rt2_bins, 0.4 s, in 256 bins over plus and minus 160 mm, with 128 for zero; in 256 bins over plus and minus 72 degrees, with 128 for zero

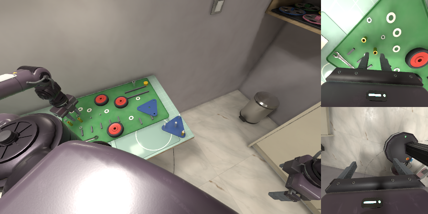R 365 -289 972, 0 0 -100, -97 25 0, 110. L 202 632 871, 0 0 -100, 98 17 0, 33. Base. Head 30 54. Camera 116 38 1472, 51 29 -81, 50 -87 0

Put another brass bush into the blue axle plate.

0 128 128 128 128 128 128 0 129 128 104 128 128 128 179 128 128 128 128 128
